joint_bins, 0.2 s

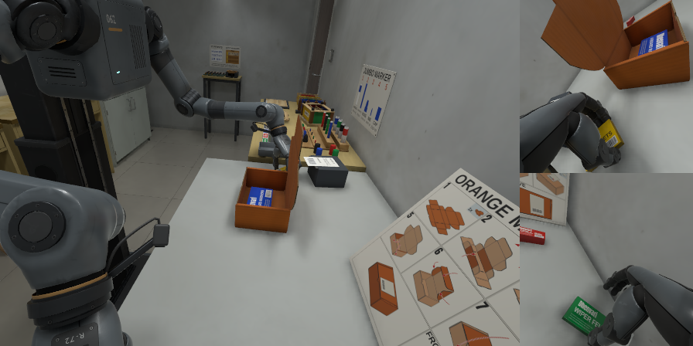R joints -33 54 12 110 19 -65 72, 364 -613 881, 0 0 -100, 48 -88 0, 74, tips 17 2 124, 28 93 125, 6 92 125, -17 94 121. L joints 17 19 -22 90 40 -65 -26, 585 127 816, 0 1 -100, -65 76 0, 46, tips 17 -15 124, 26 -77 125, 6 -77 125, -15 -76 121. Torso joints 716. Base. Camera 485 -720 1249, 2 88 -47, 100 2 8

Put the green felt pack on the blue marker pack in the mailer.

133 121 118 118 117 135 133 177 128 130 128 128 127 128 128 126 128 128 127 129 128 128 128 128 128 128 128 82 128 128 128 128 128 128 128 128 128 128 128 128 128 128 128 128
